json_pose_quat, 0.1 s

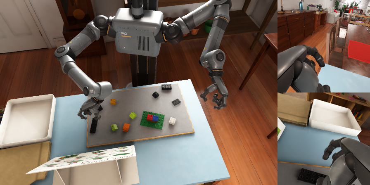R 602 -153 85, 29 11 -95, -1 -99 -12, 26, tips 17 17 108, 27 75 109, 6 44 75, -13 40 67. L 501 440 242, 56 -37 -74, -55 -83 0, 26, tips 17 -17 107, 27 -75 109, 6 -44 74, -13 -40 67. Base. Camera 1065 242 1029, -58 -15 -80, -21 98 -3
{"right": {"position": [0.602, -0.153, 0.085], "rotation": [0.060, -0.987, 0.012, -0.147], "gripper": 0.026, "thumb": [0.017, 0.017, 0.108], "index": [0.027, 0.075, 0.109], "middle": [0.006, 0.044, 0.075], "ring": [-0.013, 0.040, 0.067]}, "left": {"position": [0.501, 0.440, 0.242], "rotation": [0.103, 0.892, -0.271, 0.346], "gripper": 0.026, "thumb": [0.017, -0.017, 0.107], "index": [0.027, -0.075, 0.109], "middle": [0.006, -0.044, 0.074], "ring": [-0.013, -0.040, 0.067]}, "base": [0.000, 0.000, 0.000]}

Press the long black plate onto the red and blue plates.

{"right": {"position": [0.604, -0.142, 0.068], "rotation": [0.031, -0.995, 0.008, -0.097], "thumb": [0.018, 0.017, 0.108], "index": [0.026, 0.075, 0.109], "middle": [0.006, 0.043, 0.074], "ring": [-0.013, 0.040, 0.066]}, "left": {"position": [0.501, 0.439, 0.242], "rotation": [0.103, 0.893, -0.272, 0.345], "index": [0.027, -0.076, 0.109], "middle": [0.006, -0.044, 0.075], "ring": [-0.013, -0.040, 0.066]}}
